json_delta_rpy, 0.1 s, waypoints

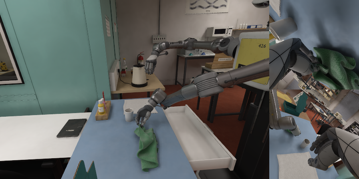R 601 -396 1101, 12 13 -98, 66 73 17, 23, tips 15 32 134, 25 70 135, 6 70 135, -11 70 131. L 733 -28 863, 39 85 -35, -64 53 56, 0, tips 17 -42 135, 25 -54 136, 6 -54 136, -11 -51 132. Base. Camera 806 680 1381, -6 -93 -36, -100 8 -4

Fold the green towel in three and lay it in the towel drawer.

{"right": {"position": {"x": 0.2, "y": 0.8, "z": 0.3}, "grip": 0.23, "thumb": {"thumb_x": 0.1, "thumb_y": -1.5, "thumb_z": 0.0}, "index": {"index_x": 0.0, "index_y": 0.9, "index_z": 0.0}, "middle": {"middle_x": 0.1, "middle_y": 0.5, "middle_z": 0.4}, "ring": {"ring_x": 0.0, "ring_y": 0.8, "ring_z": 0.0}}, "left": {"position": {"x": 0.6, "y": 0.0, "z": 0.5}, "rotation": {"roll": 0.3, "pitch": 0.6, "yaw": 0.0}, "thumb": {"thumb_x": 4.5, "thumb_y": -36.3, "thumb_z": -18.3}, "index": {"index_x": -4.8, "index_y": 20.0, "index_z": -10.0}, "middle": {"middle_x": -0.7, "middle_y": 13.0, "middle_z": -7.3}, "ring": {"ring_x": 0.0, "ring_y": -0.8, "ring_z": 0.0}}, "base": {"forward": -0.1, "left": 0.1, "turn_left": 0.0}}
